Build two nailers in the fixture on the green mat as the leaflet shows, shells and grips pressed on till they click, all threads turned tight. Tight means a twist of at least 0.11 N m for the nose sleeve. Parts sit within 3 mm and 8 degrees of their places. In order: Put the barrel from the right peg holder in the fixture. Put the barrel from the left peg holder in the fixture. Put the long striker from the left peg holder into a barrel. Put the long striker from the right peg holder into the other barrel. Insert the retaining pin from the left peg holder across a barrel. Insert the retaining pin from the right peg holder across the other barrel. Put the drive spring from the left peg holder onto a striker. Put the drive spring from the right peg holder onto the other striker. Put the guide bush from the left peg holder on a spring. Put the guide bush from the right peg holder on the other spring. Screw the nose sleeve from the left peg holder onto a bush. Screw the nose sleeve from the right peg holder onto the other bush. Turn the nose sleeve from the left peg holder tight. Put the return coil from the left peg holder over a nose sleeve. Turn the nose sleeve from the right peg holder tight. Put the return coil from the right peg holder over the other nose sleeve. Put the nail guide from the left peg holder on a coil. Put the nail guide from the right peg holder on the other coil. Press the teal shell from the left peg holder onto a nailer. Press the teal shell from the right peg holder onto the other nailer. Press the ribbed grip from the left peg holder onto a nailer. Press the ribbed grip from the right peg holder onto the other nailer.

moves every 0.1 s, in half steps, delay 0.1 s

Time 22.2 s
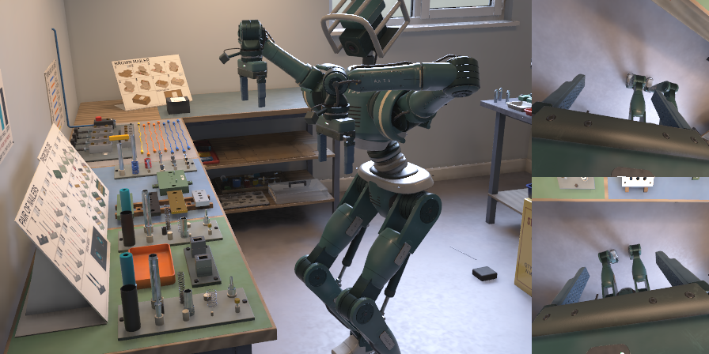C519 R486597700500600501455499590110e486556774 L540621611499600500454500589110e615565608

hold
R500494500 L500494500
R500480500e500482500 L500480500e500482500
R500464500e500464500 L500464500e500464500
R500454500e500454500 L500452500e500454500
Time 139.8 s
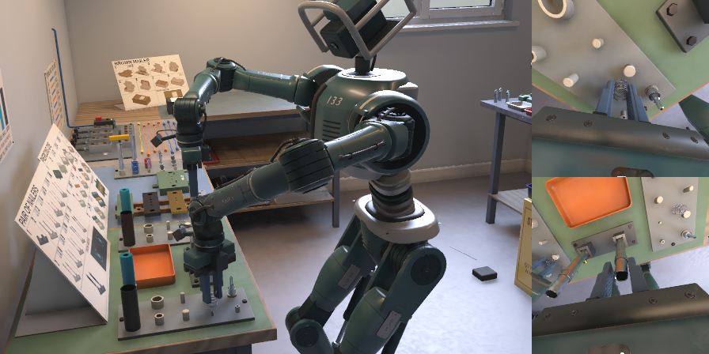C519 R449635607500600501475499597026e464572680 L464676542499600500572500570021e515585502

R500502500500400500500
R500500500500436500500
hold
R500500500500496500500
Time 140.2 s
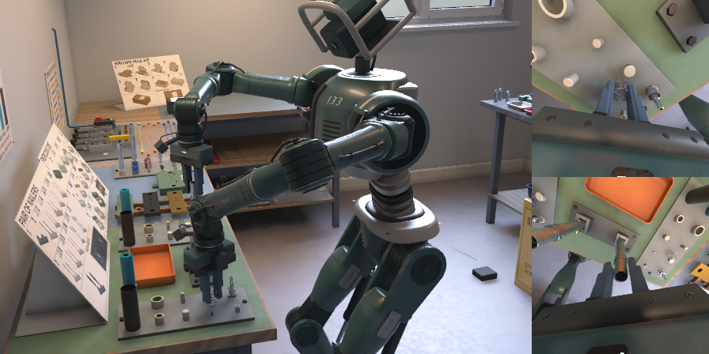C519 R449635607500600501420499560026e463574680 L464676542499600500572500570021e516585502

hold
hold
R500500500500548500486e501488496
R500500500500596500500
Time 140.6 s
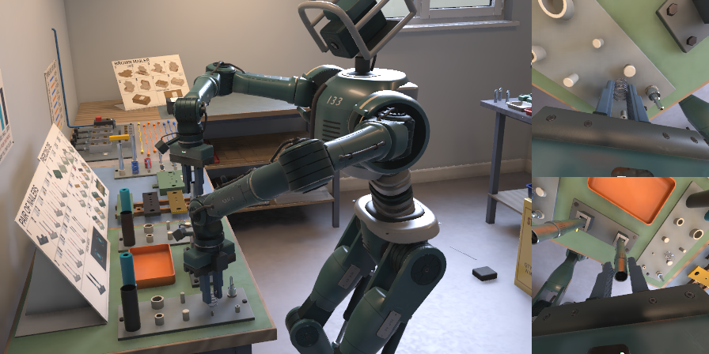C519 R449635607500600501419499559026e463574680 L464676542499600500572500570021e516585502

R501500499500612500500
R501500499500612500500
R501500499500614500500e503486494
R501500499500614500500
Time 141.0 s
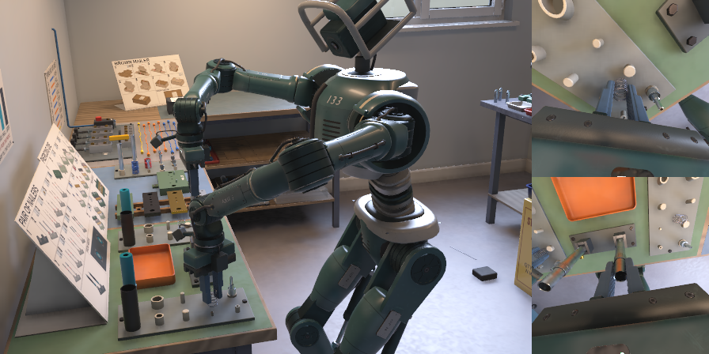C519 R449635607500600501472499596018e464572680 L464676542499600500572500570021e515585502

R500500497500614500500
R500500497499608501500e504482496
R501500499497586500500
R500500500497560500500
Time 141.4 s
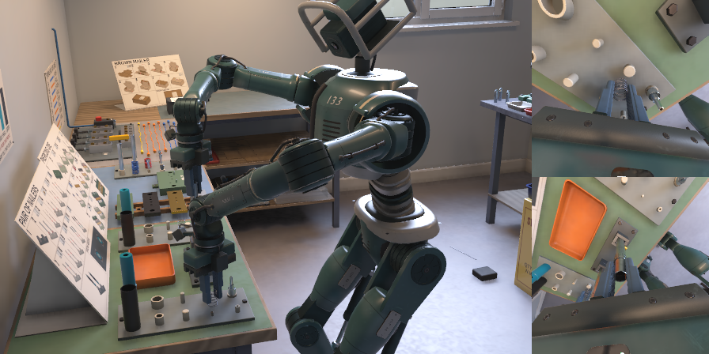C519 R449635607500600502561499579018e464568678 L464676542499600500572500570021e515585502

R499500499499548499500
R499500499500546500500
R501500499499546501500
R501500499499546501500
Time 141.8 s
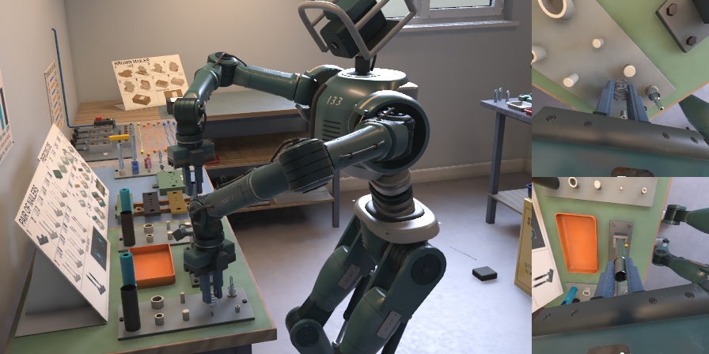C519 R449635607500600502588499548018e465567678 L464676542499600500572500570021e515585502

R500500500497546500500
R499500499499544499500
R499500499500534500500
R500500500500522500500
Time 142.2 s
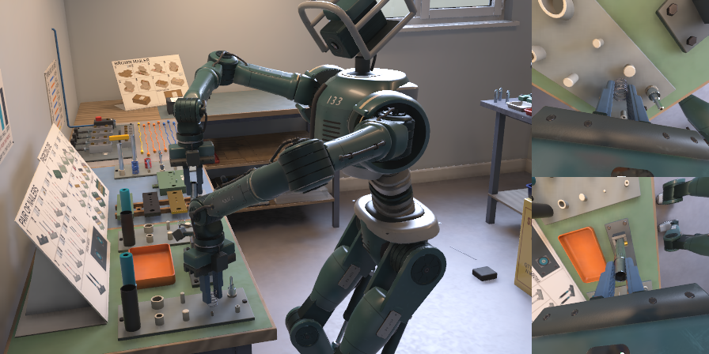C519 R449635607500600501599500516018e465566679 L464676542499600500572500570021e516585502

R500500500500518500500
R500500500500516500500
R500500500500494500500
hold
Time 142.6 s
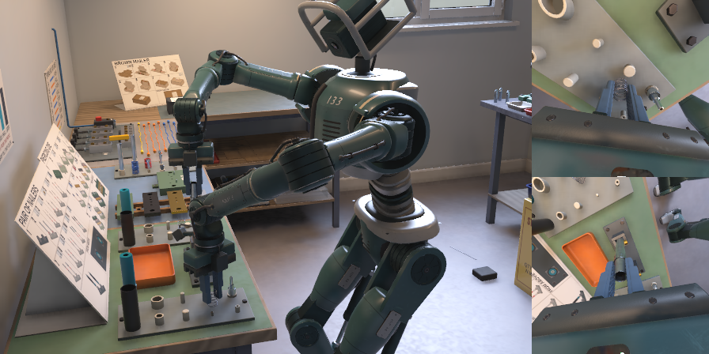C519 R449635607500600501600500502018e465566678 L464676542499600500572500570021e515585502

hold
hold
hold
R500500500500500500516
hold
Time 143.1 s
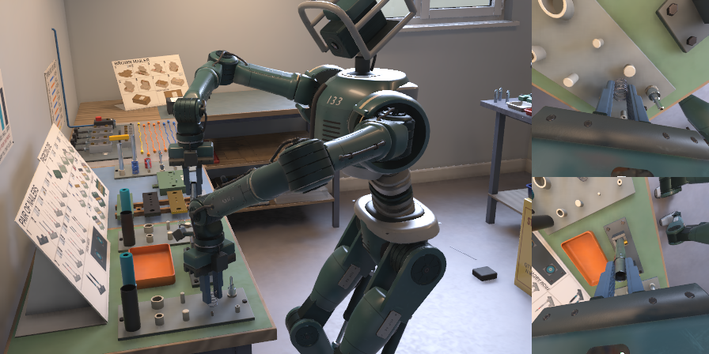C519 R449635607500600501600500507018e465566679 L464676542499600500572500570021e515585502

hold
hold
R500482500500498500500 L500484500
R499452501 L499454501500498500500
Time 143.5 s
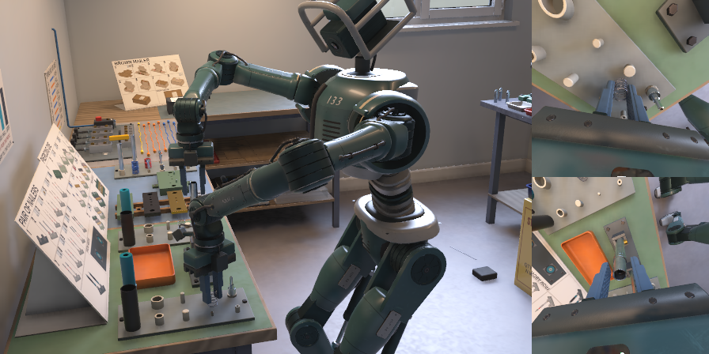C519 R449635607500600501600500507034e465566679 L464676542499600500572500570021e515585502

R497440506500490500500 L498424509500492500500
R495448514500476500500 L495408520500484500500
R491472522500466500500 L493408531500474500500e495454512
R490498523500462500500 L490420540499468499500e489454517
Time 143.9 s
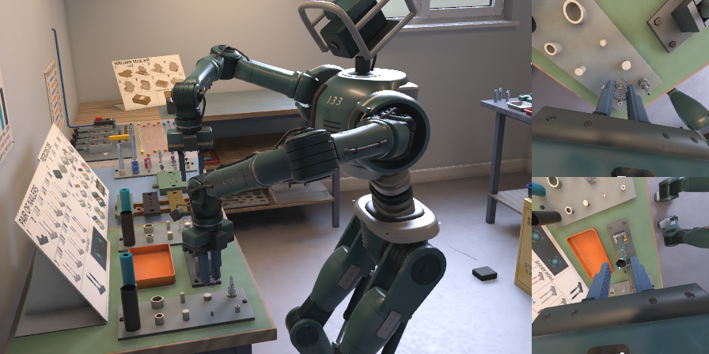C519 R448624608500600501599500516034e466562681 L463661545499600500567501574021e518579501

R491516524501462499500 L489430544500466497500e485460522
R490518523500464500500 L489436544501464499500
R490518523500464500500 L489436544500464500500
R492518523500462500500 L491436546500464500500
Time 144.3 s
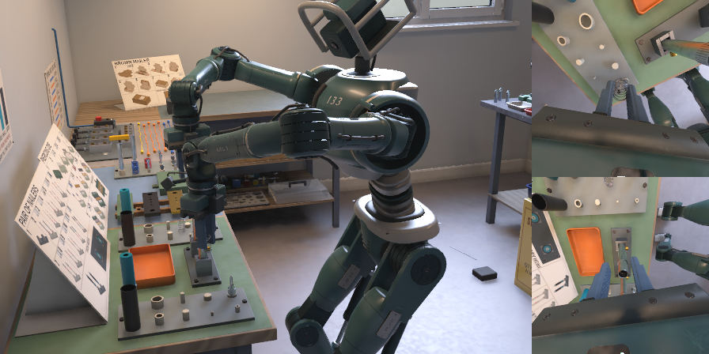C519 R446625613500600501592499540034e466564685 L462647553500600500549500587021e515570505

R492518523501462501500 L492436544500464500500
R490518523500464500500 L491436543500464500500
R490520523500464500500 L488434543500464500500e486460536
R490520523500462500500 L489436544500464500500e486460539
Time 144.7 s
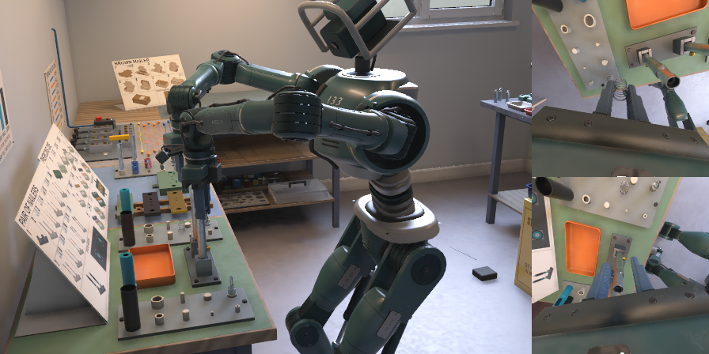C519 R444630619500600501575499566034e466568690 L459631563500600500521500598021e511563511

R491518524500462500500 L491436546500464500500e489462539
R490518523500464500500 L489436544500464500500
R491518522500464500500 L489452544500466500500
R491518524500462500500e504506517 L490486540500468500500
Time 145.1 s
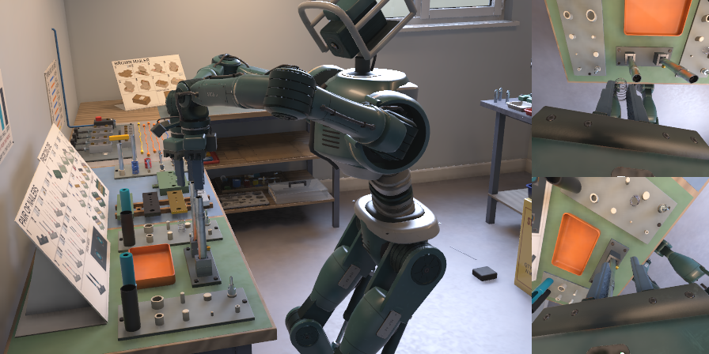C519 R442634624500600501553499585034e467571694 L457616573500600500493500600021e509554520

R490518523501462501500 L493520529500476500500
R490518523501464501500 L498544514501488499500
R491520522501464499500 L499544504
R490518523500462500500 L500524500
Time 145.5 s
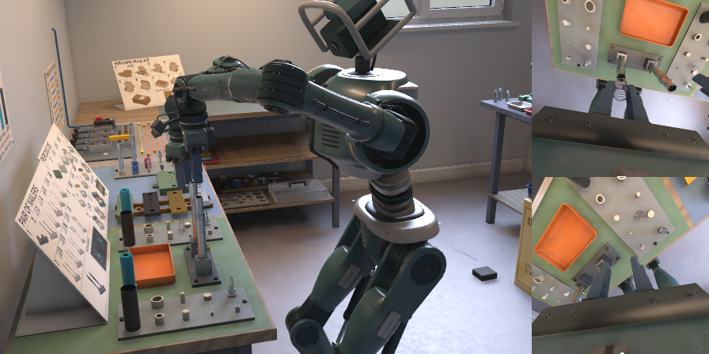C519 R440638629500600501528499596034e467573698 L455618580501600500476500597021e505554525

R491518524500462500500
R492518523500464500500
R490518523500464500500
R490518523500462500500
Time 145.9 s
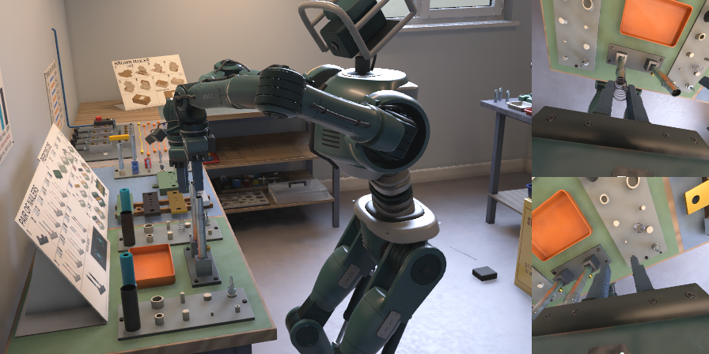C519 R438642634500600501500499600034e468576701 L455621580501600500476500597021e505556525

R490518523500462500500
R490518523500462500500
R490518523500464500500
R491518524500464500500
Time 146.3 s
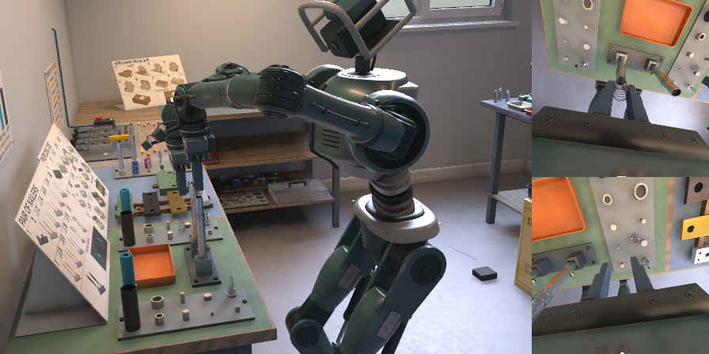C519 R436646639500600501471499596034e469579705 L455621580501600500476500597021e505556525

R491518524500462500500
R490520523500462500500
R491534522500464500500e503510508
R492554520500468500500e500516503
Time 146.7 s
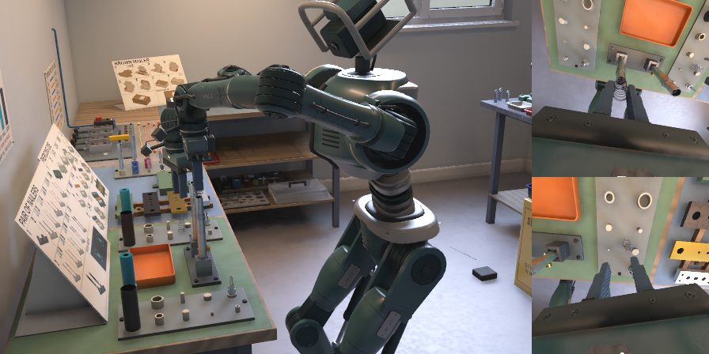C519 R434650644500600501446500584034e470582708 L455621580501600500476500597021e505556525

R494568516501478501500
R496572507500488500500
R499554501
R500524500
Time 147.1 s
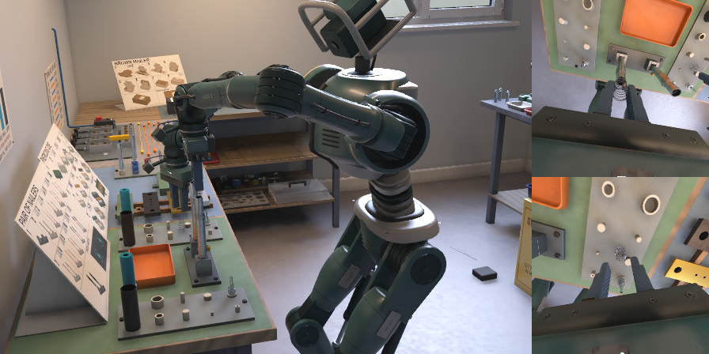C519 R432664647501600501432500573034e470587708 L455621580501600500476500597021e505556525

hold
hold
hold
R500518500 L499504501
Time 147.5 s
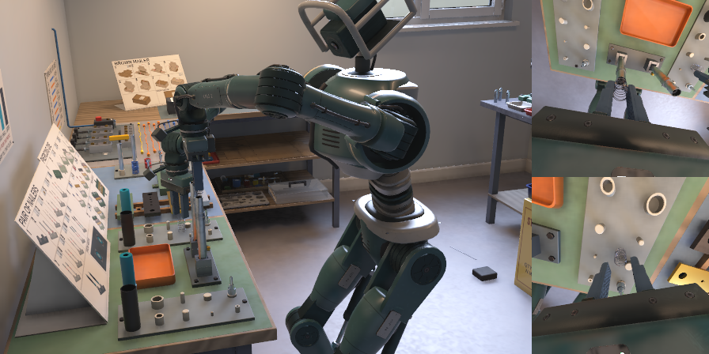C519 R432667647500600501432500573034e470588707 L455621580501600500476500597021e505556525

R500538500 L499510501
R500544500 L499512499
R500534500 L500512500
R500518500 L500512500
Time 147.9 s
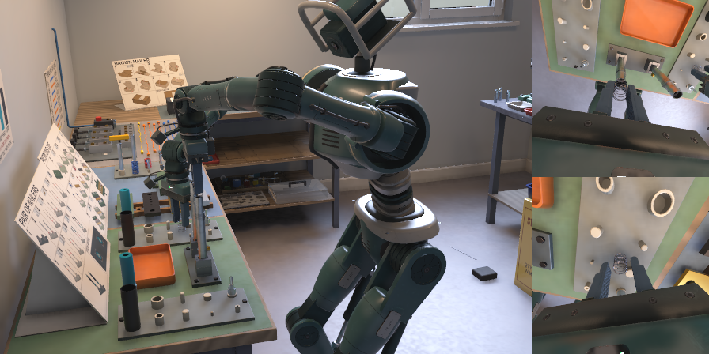C519 R432674647501600501432500573034e469591706 L455623580501600500476500597021e504556525

R500506500 L500512500
hold
hold
hold
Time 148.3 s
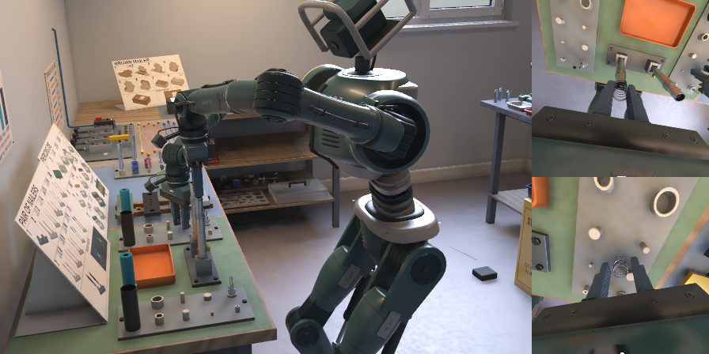C519 R432675647500600501432500573034e469592706 L455625580501600500476500597021e504557524

R500500500501500501466 L500506500
L500512500
R500500500500500500500 L500518500e500502500
L500520500e500502500
L500520500500500503500e497506500
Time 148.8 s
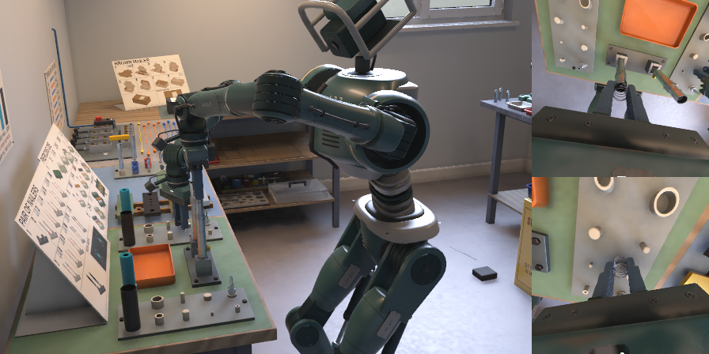C519 R432675647500600501432499573021e469592706 L455627580501600500476500597021e503558525

L500522500e497506500
L500522500
L500520500
L500512500
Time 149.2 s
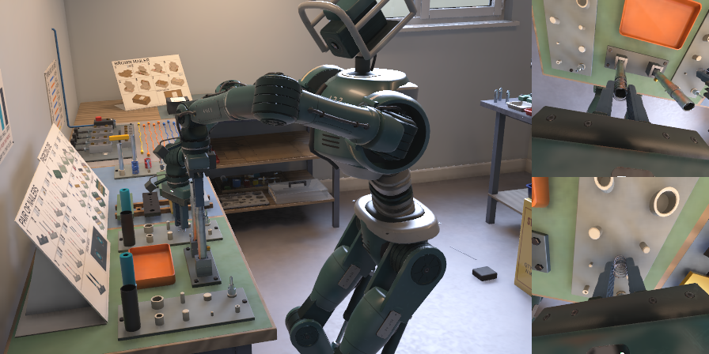C519 R432675647500600501432499573021e469592706 L455632580499600500476500597021e503559525

hold
hold
R500470497 L500504500501500499512
R503438494500502500500 L500498500
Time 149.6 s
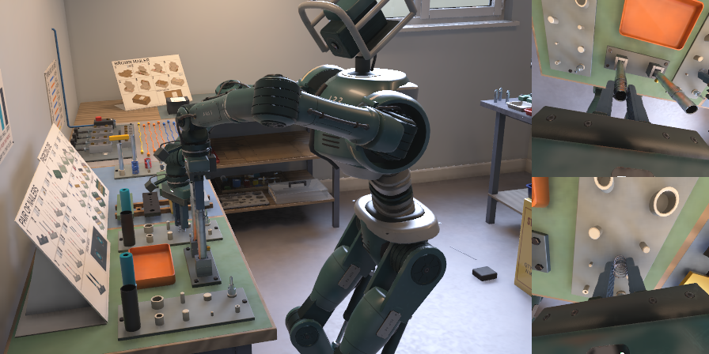C519 R432675647500600501432499573021e469592706 L455633580499600500476500597021e503560525

R508416483500506500500 L501472499
R513408471500512500500e497454492 L504442493
R518408454500518500500 L520440469
R524414444501520499500 L537460447
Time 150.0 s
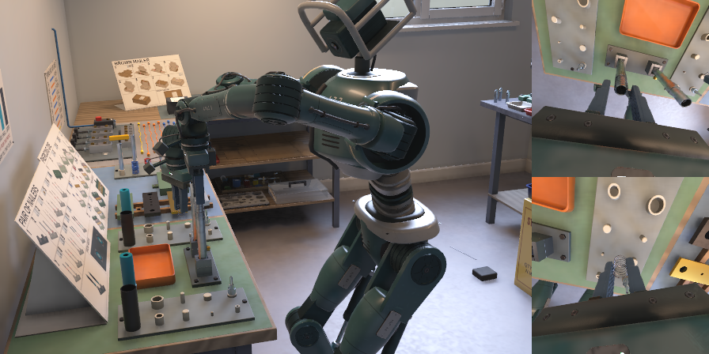C519 R434659644500600501436499576021e470585706 L456628579500600501476499597033e504558524

R526418437501522499500 L545504433e548494441
R526422437500524500500 L547546431
R527424435500524500500 L545570436
R527422435500524500500 L543580439499498499500
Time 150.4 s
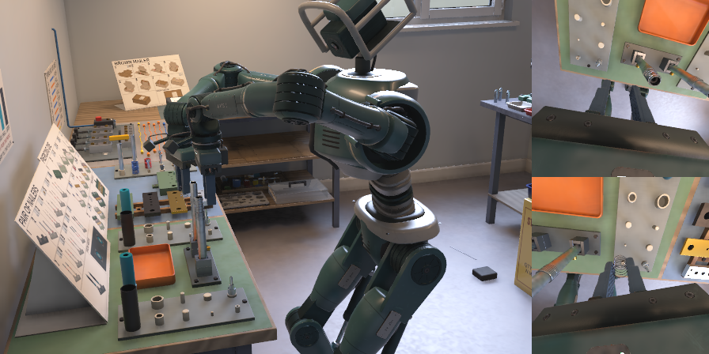C519 R439641631500600502449499586021e467576699 L465627566500600501476499597033e514557512

R526422437500524500500 L535584448
R526424437499524499500e498454446 L527584462499500501500e514534472
R528428434499524499500 L520586472e504532484
R527440435500522500500 L513584480e495532493
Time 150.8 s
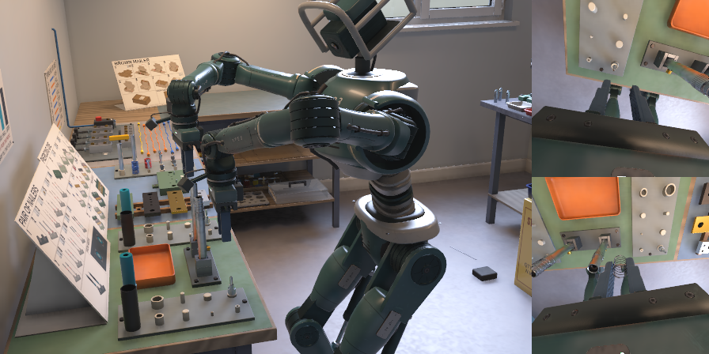C519 R445624617500600502466498594021e466567688 L472645555500600500475500597033e520565503

R518488457500516500500 L507578490
R508530480500508500500 L503564497e487540499
R501532496 L500536500e494528497
R500512500 L499510499500500500500e500512497
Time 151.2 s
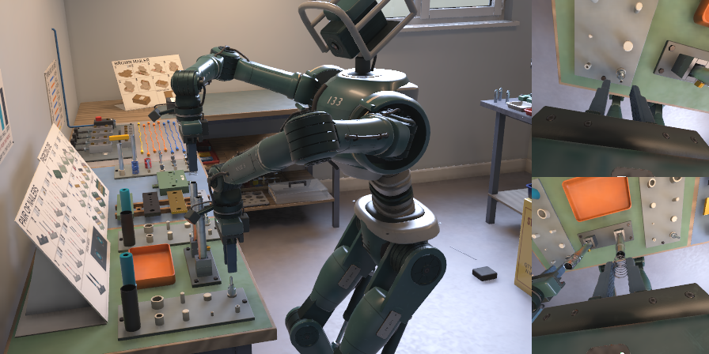C519 R449620607500600502477498597021e466564679 L474662552500600500475500597033e518573502

hold
hold
hold
hold
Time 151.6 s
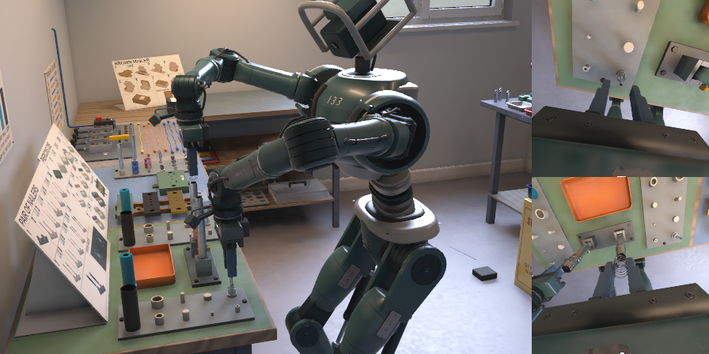C519 R449621607500600502477498597021e466564679 L474663552500600500475500597033e518575501

R500504500 L501514501500500500489
R499510501 L501530501
R499514501 L500536500
R500512500 L499530501
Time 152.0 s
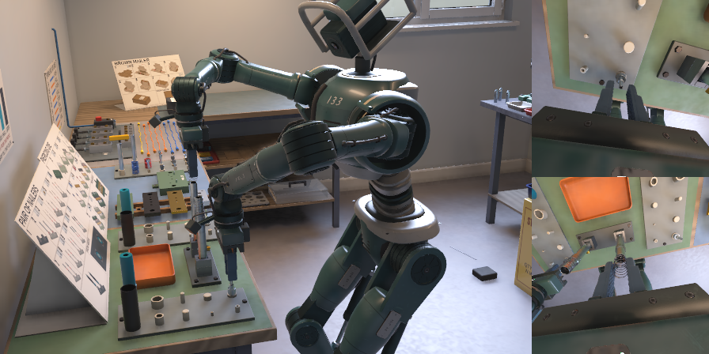C519 R449622607500600502477498597021e465565680 L474668552500600500475500597022e517576502

R500512500 L500518500
R500512500 Le501508499
L500500500
hold
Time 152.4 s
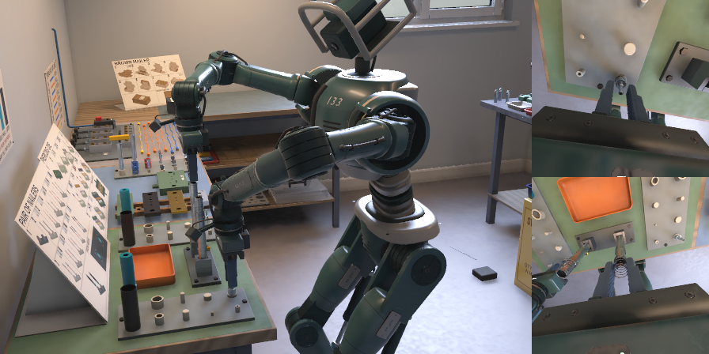C519 R449625607500600502477498597021e465567680 L474671552500600500475500597022e516579502

hold
hold
R500510500 L500500500500500500478
R500520500499500499500
R500526500
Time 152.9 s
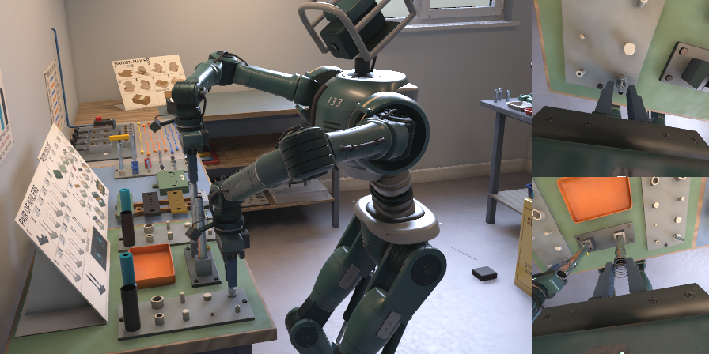C519 R449626607500600502477498597021e465567680 L474671552500600500475500597021e516579502

R500526500
R500528500
R500526500
R500516500
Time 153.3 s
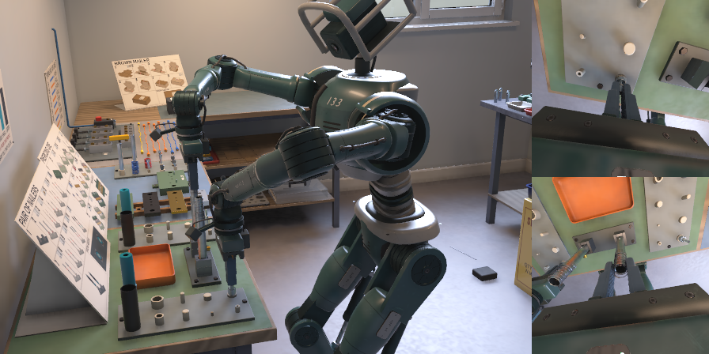C519 R449631607500600501477499597021e464570680 L474671552500600500475500597005e516579502

hold
hold
R500502500500500500512 L500498500
L500480500
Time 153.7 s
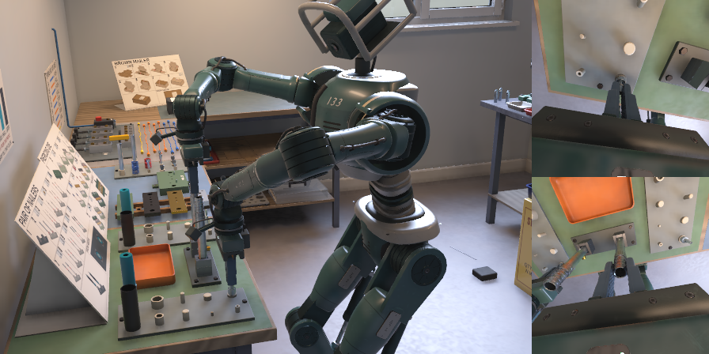C519 R449633607500600501477499597021e464571680 L474671552500600500475500597005e516579502

R500496500 L499458501
R501470501 L495432506
R500444508e507468510 L491414513
R500438535 L483408525
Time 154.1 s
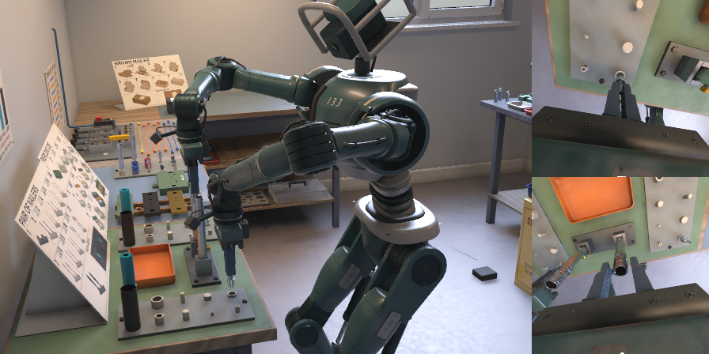C519 R449631607500600501477499597033e464570680 L474662553499600500475500597005e518576501

R501450561 L476410535
R501492579 L471414541
R501534588500500500500 L467414545
R501558591 L467416548e476460541
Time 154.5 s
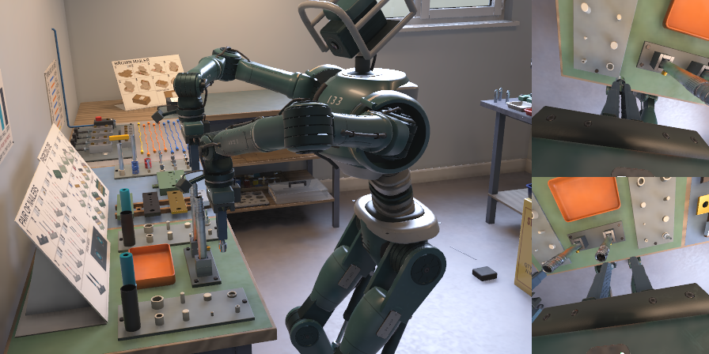C519 R449622619500600501477499597033e467566691 L469642560499600500475500597005e516567505

R501562588 L468418547e478456545
R501562588 L468418547
R501562585e533526571 L468418547
R501564582 L465424550
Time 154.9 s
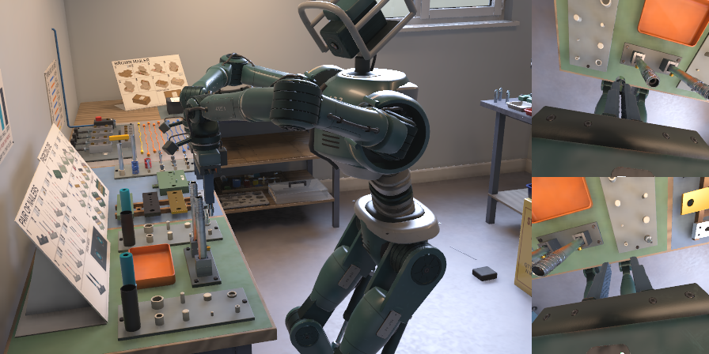C519 R449635638500600501477499597033e472573709 L462624570500600500475500597005e511558514

R502568578 L467438548
R500576562 L476484532
R499578543 L489526512
R501572523 L497532500
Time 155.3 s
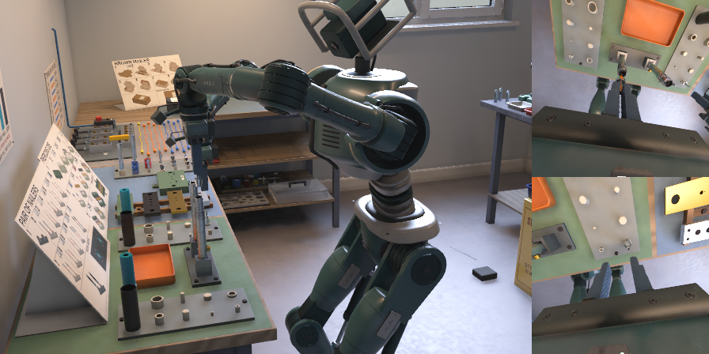C519 R449650655500600501477499597033e479580721 L456612579500600500475500597005e506554524

R500562508
R500536503
L500500500
R500500500499500501500
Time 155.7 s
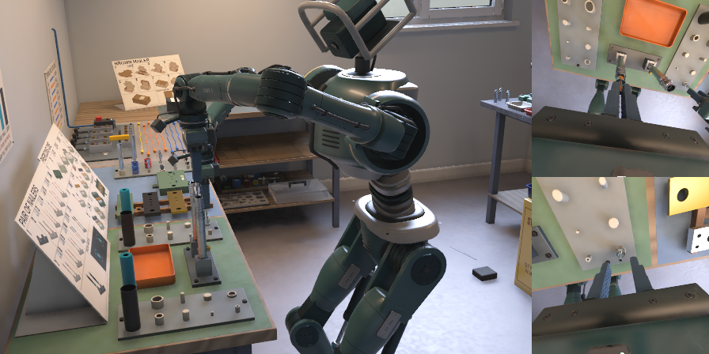C519 R449663658500600501478499597033e479585722 L455616580500600500475500597005e505556524

hold
hold
R500516500500500500489 L500506500
R500532500 L500512500
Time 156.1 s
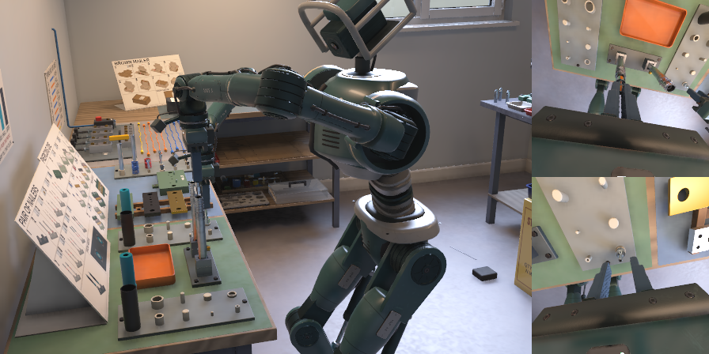C519 R449663658500600501478499597033e480585723 L455616580500600500475500597005e505556524

R500536500e493506490 L500516500
R500528500 L500514500
R500514500 L500514500
R500504500 L500514500
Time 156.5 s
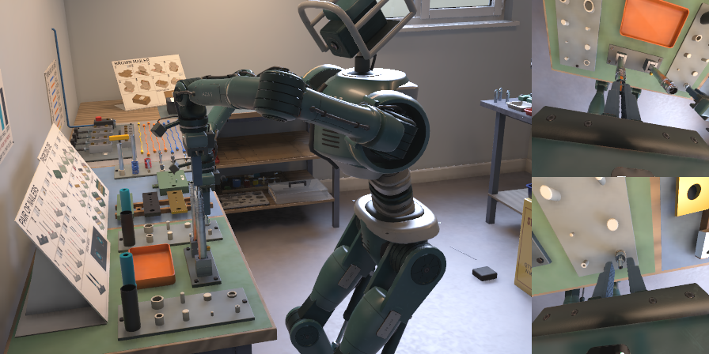C519 R449670658500600501477499597022e479587721 L455619580500600500475500597005e504557524

R500500500 L500508500
hold
hold
L500500500
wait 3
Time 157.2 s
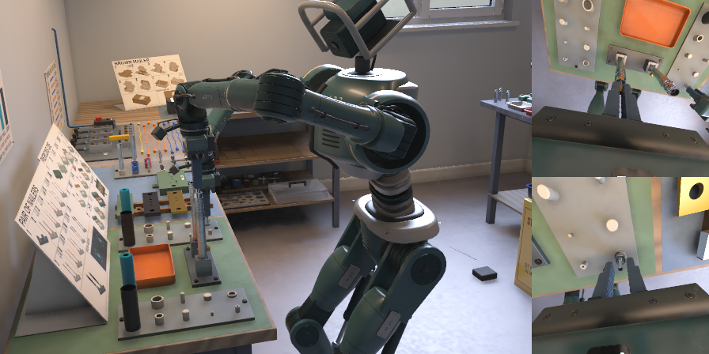C519 R449671658500600501478499597022e478587721 L455621580500600500475500597005e504558523

R500500500500500500478 L500500500500500500537
hold
hold
hold
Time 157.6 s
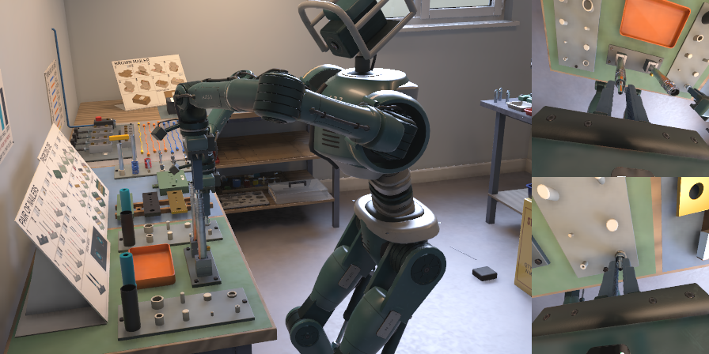C519 R449671658500600501478499597006e478587721 L455621580500600500475500597025e504558523

hold
hold
R500492500 L499490499
R499470499 L497468497
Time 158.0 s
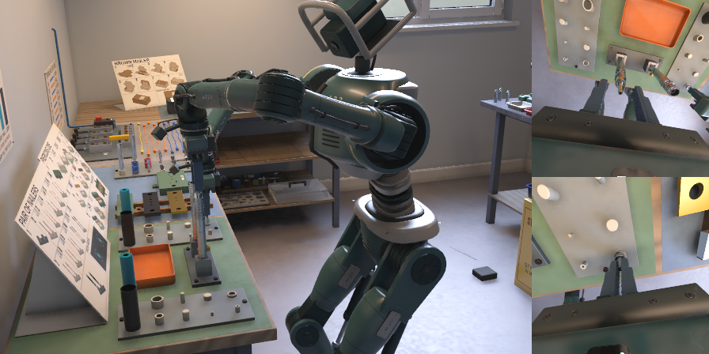C519 R449670658500600501478499597005e478587721 L455621580500600500475500597042e504558523

R498444493 L490452488
R499420480 L469454466
R500408465 L450472446
R499410445 L442504436
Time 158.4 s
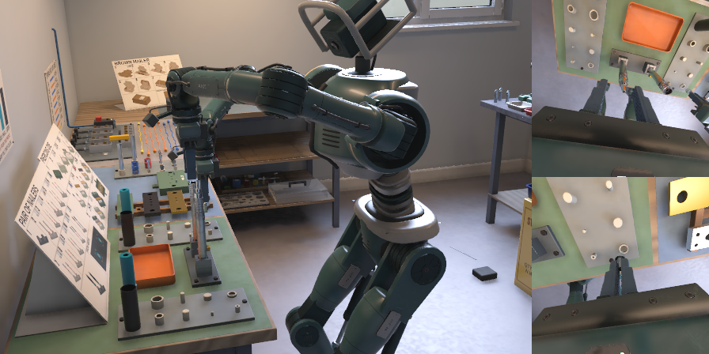C519 R449657655500600500477499597005e479583722 L451611575499600500475499597042e505556523

R500416429e469458448 L439528430e489524498
R499424421e466456436 L438536429e487526502
R499426418 L438536429e483530506
R498428419500500500500 L438536432e479536511
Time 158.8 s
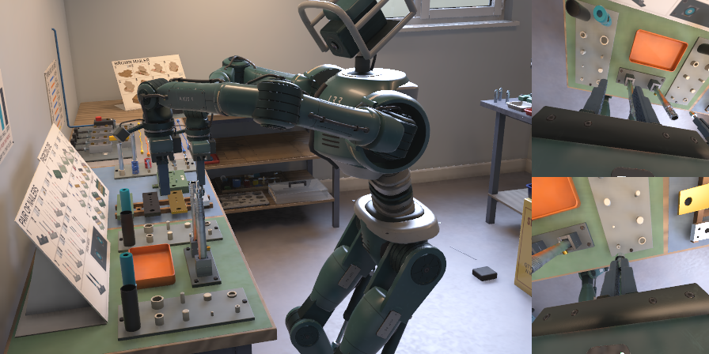C519 R449639640500600501477499597005e473575712 L437617559500600501475499597042e503561523

R498428419 L439538433e475536518
R499430418 L441544435e473538527
R499430418 L446550440
R498428419500500500500 L459562456
